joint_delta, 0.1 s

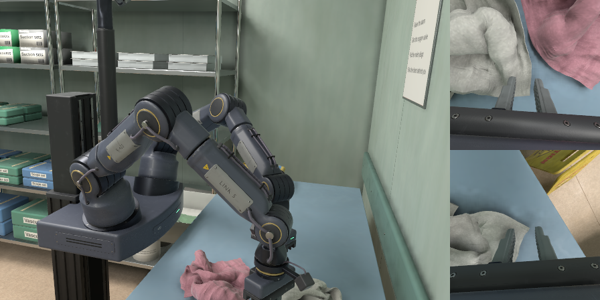R joints 15 50 -3 78 -23 49 29, 549 -346 869, 0 0 -100, -51 -86 0, 30. L joints -32 76 2 58 -22 60 -70, 524 -131 872, 0 0 -100, -89 45 0, 28. Torso joints 563. Base. Camera 628 -1029 1409, -25 94 -24, 96 27 3

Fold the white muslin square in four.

R502512498498499489501500 L497512493499504486529500 B500500500
